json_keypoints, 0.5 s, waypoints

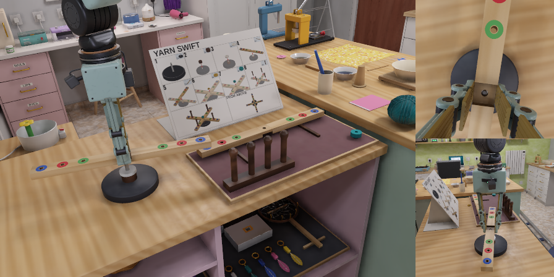R 867 350 107, 0 0 -100, 97 -26 0, 35. Camera 69 482 555, 79 -37 -49, -46 -88 -8
{"arm": {"points": [866.9, 350.1, 227.0, 839.9, 357.2, 107.0, 893.4, 342.9, 107.0]}}

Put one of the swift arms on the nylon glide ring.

{"arm": {"points": [866.8, 349.6, 196.6, 843.8, 355.8, 76.7, 889.1, 344.3, 76.5]}}
